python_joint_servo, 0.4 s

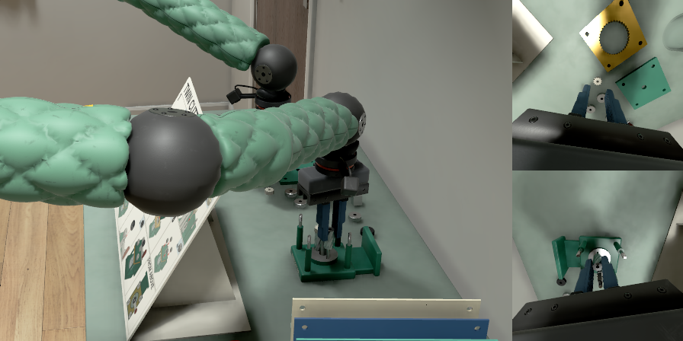R joints 84 2 -104 64 -89 74 132, 881 182 81, 0 0 -100, -94 -35 0, 16. L joints 84 58 -105 91 86 -70 -11, 806 461 64, 0 0 -100, 71 71 1, 28. Torso joints 745. Camera 647 -1041 845, 8 88 -46, 100 -7 2
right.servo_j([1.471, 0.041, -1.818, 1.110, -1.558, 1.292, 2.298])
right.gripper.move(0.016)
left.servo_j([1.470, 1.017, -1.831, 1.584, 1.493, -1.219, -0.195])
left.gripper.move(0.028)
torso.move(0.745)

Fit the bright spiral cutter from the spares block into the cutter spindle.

right.servo_j([1.460, 0.036, -1.823, 1.100, -1.564, 1.282, 2.295])
right.gripper.move(0.009)
